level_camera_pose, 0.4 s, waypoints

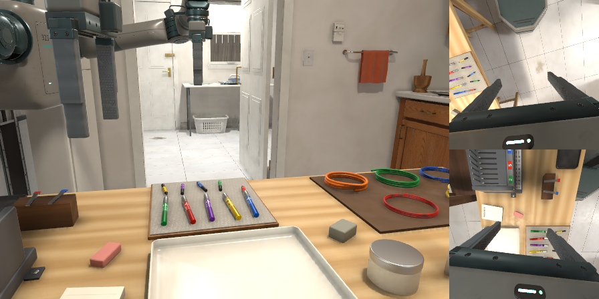R -190 79 458, 0 100 0, -5 0 100, 128. L -82 50 1002, 0 100 0, -5 0 100, 128. Camera 296, 0 27 96, 100 0 0
R453520364500600500495500600128 L480512501500600500495500600128

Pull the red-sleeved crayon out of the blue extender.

R456523368501600500484500599074 L480514497498600492498508600077
